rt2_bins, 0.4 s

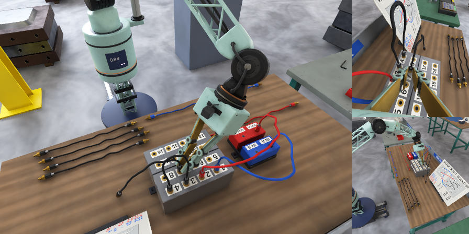R 1056 33 146, 8 -57 -82, -99 -16 1, 16. Base. Camera 1355 -116 721, -63 26 -73, 41 91 -3

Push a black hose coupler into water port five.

0 128 128 128 129 127 128 216 128 128 128
